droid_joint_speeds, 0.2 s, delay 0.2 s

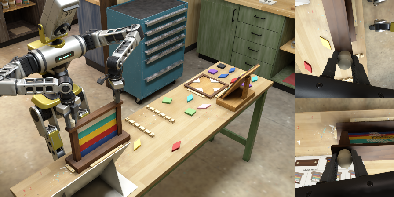R joints 112 50 -108 109 -77 85 -134, 419 -210 273, 0 0 -100, -18 98 0, 29. L joints 110 25 -105 100 106 -81 136, 425 70 273, 0 0 -100, -91 42 0, 29. Torso joints 458. Base. Camera 1479 -854 1225, -55 61 -56, 74 67 1

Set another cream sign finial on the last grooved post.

[0.22, -0.06, -0.25, 0.01, 0.09, -0.12, 2.13, 0.82, -0.14, 0.03, 0.20, 0.00, -0.10, -0.14, -2.11, 0.81, -0.009, 0.000, 0.000, 0.00]
